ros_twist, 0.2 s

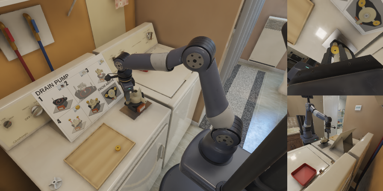R 552 121 119, 1 0 -100, 90 -45 1, 25. Camera 42 553 757, 49 -54 -69, -75 -67 0

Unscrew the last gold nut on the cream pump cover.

twist: {linear: {x: 0.000, y: 0.000, z: 0.000}, angular: {x: -0.02, y: -0.01, z: 2.08}}
gripper: {position: 0.021}
